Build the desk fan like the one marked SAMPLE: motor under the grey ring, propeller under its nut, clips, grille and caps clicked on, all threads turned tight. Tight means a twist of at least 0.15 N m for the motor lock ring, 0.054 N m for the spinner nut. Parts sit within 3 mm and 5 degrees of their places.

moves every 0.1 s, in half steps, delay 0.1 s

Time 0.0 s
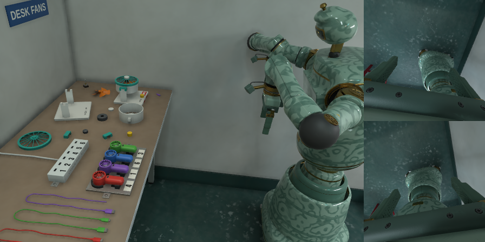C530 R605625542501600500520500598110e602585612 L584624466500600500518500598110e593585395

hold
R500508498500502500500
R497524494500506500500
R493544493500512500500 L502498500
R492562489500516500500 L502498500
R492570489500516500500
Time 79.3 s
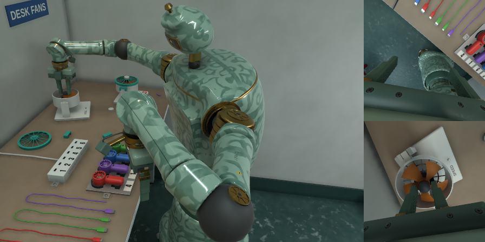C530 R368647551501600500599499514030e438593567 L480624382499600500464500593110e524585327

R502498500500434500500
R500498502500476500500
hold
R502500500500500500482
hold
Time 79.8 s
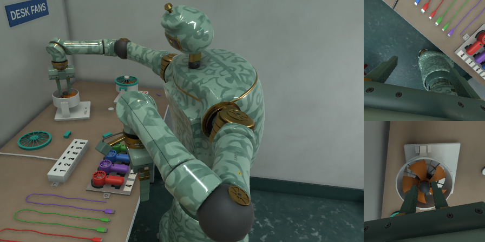C530 R368647551501600500591499542021e438592567 L480624382499600500464500593110e524585327

hold
hold
R500500500500508500500
R500500500500546500500
R500502500500588500500
R500502500500608500500
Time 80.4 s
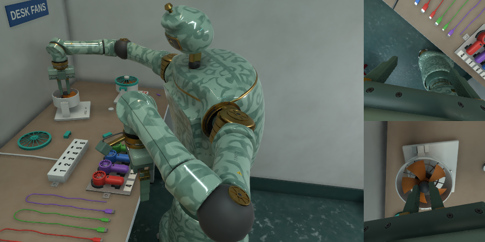C530 R368647551501600500596499529021e438592567 L480624382499600500464500593110e524585327

R500502500500612500500
R500502500500612498500
R500502500500612498500
R502502500500614500500
R502502500500614500500
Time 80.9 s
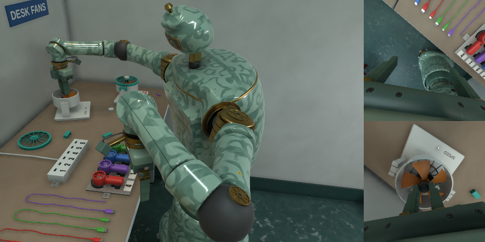C530 R368647551501600500568499427021e438595567 L480624382499600500464500593110e524585327

R502502500500612498500
R502502500500612498500
R502502500500612498500
R502502500500612498500
R502502500500612500500
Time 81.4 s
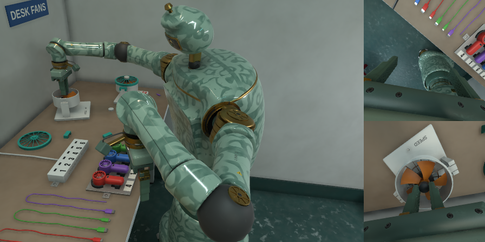C530 R368647551501600500472500404021e437597567 L480624382499600500464500593110e524585327

R502502500500612500500
R502502500500612498500
R502502500500612498500
R502504500500614498500
R502504500500614500500
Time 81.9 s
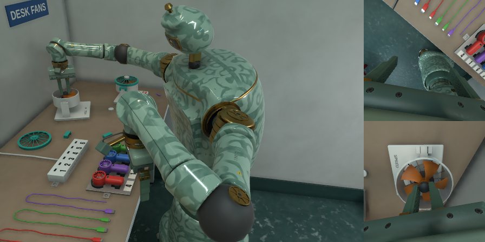C530 R368647551501600500406501465021e438598567 L480624382499600500464500593110e524585327

R502504498500612498500
R502504498500612498500e500504498
R502504498500614498500
R502504498500614498500
R502504498500612498500
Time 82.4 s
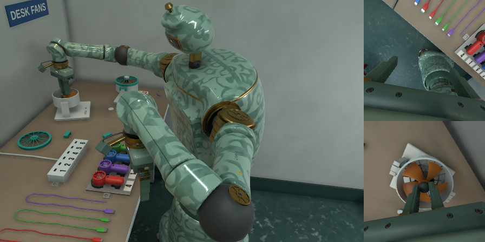C530 R369647551501600500423501563021e438600566 L480624382499600500464500593110e525584327

R502504498500604498510
R502504498498566498500
R500500500498518500500
R500496502500458500500
R502496502500412500500
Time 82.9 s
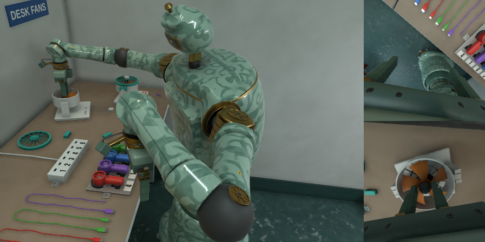C530 R369647551501600500477500597031e437602566 L480624382499600500464500593110e525585327

R500496500498390500500
R500498500498388502500
R500498500498386502500
R502498500500386500500
R500498502500390500500
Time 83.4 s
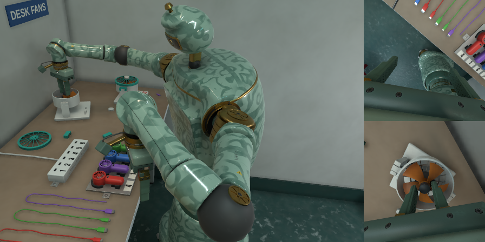C530 R368647551501600500406501534031e437599566 L480624382499600500464500593110e525584327

R500498502498388502500
R500498500498388502500
R500498500500388500500
R500500500500388500500
R500500500498388500500
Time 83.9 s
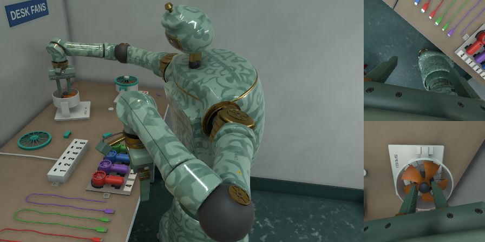C530 R368647551501600500417501444031e437597566 L480624382499600500464500593110e525584327

R502498500498390502500
R502498500498390502500
R500498500500386500500
R500498500500388500500
R502498500498388500500
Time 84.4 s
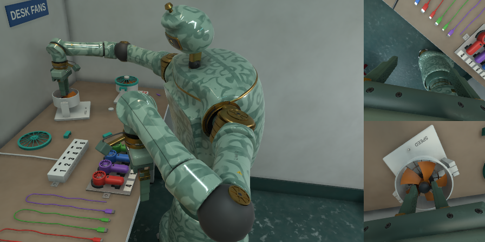C530 R368647551502600500516500401031e437595567 L480624382499600500464500593110e525584327

R502498500498388500500
R500500500498388502500
R500500500498386502500
R502498500500386500500
R502498500500388500500
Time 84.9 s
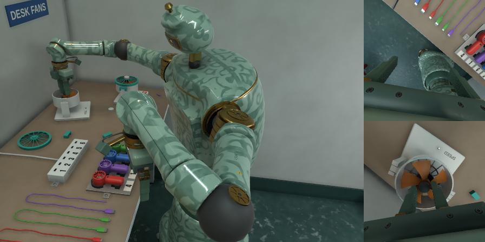C530 R368647551501600499593499463031e438593567 L480624382499600500464500593110e525585327

R502498500498388500500
R502500502498396500500
R500498502500434500500
hold
hold
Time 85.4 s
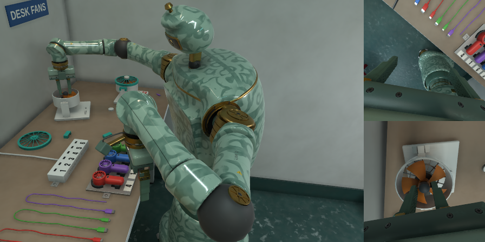C530 R368647551501600500591499541031e438592567 L480624382499600500464500593110e525584327

R502498500500500500481
hold
hold
hold
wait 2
R500500500500546500500
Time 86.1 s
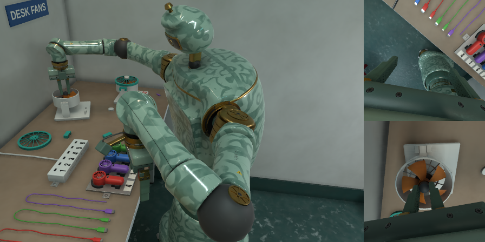C530 R369647551502600500591499542021e438592567 L480624382499600500464500593110e525584327

R500500500500590500500
R500502500500606500500
R500502500500608500500
R500502500502610500500
R500504500502608500500
